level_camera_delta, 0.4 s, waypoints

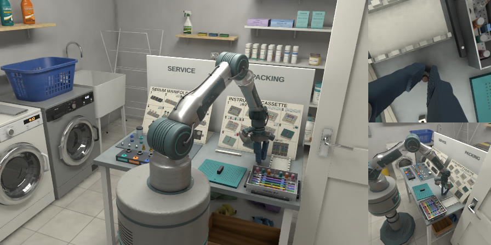R 397 761 1415, 10 99 -13, -82 1 -57, 11. Base. Camera 786, 1 37 93, 100 -2 0

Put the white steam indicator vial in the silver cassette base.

R504479482501512499499 B500500500
